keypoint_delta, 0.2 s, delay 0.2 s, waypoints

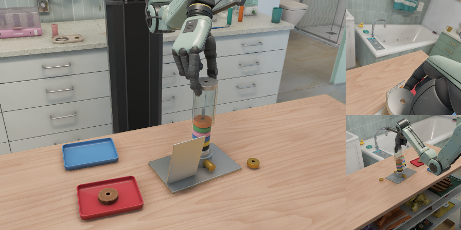R 89 347 791, 25 95 -17, -56 0 -83, 34, tips 19 20 148, 20 92 150, 8 54 76, -14 52 67. Camera 1438, 1 48 88, 100 -3 0

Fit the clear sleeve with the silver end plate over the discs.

R500528501492500485509500510t501513498i502487498m500500500r500499500
